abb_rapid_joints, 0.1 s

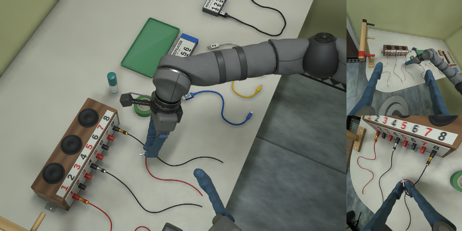R joints 69 6 -74 57 -124 86 -24, 628 78 847, -1 39 -92, 69 -66 -29, 7. L joints 64 72 -21 140 -125 106 26, 437 262 1218, 68 -30 -67, -17 -95 26, 124. Camera 334 429 1927, 25 -38 -89, -82 -58 2
T_ROB_R: MoveAbsJ [69.0,5.7,-73.9,56.6,-123.8,86.4,-23.8], vmax, fine, tool0;
T_ROB_R: g_MoveTo 6.6;
T_ROB_L: MoveAbsJ [64.5,72.4,-21.3,140.1,-125.5,105.8,26.1], vmax, fine, tool0;
T_ROB_L: g_MoveTo 124.0;

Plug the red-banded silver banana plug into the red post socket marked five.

T_ROB_R: MoveAbsJ [66.7,5.2,-71.0,57.9,-126.0,83.1,-10.3], vmax, fine, tool0;
T_ROB_R: g_MoveTo 3.3;
